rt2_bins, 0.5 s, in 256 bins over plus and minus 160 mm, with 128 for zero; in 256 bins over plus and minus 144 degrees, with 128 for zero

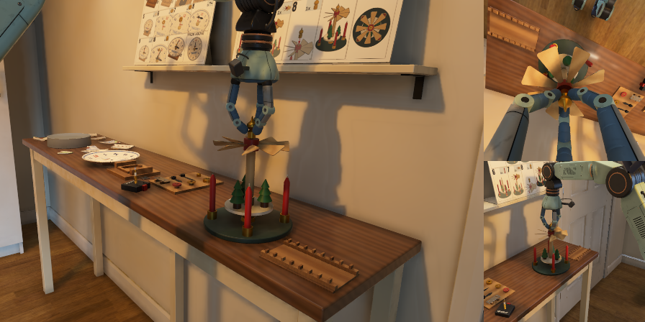R 519 -94 212, 1 3 -100, 18 98 3, 13, tips 0 -14 146, 13 8 146, -12 7 146. Base. Camera -22 -582 305, 71 67 -22, 69 -72 4

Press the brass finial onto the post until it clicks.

0 128 128 128 128 128 128 200 128 123 129 133 131 128 122 132 129 128 128 128
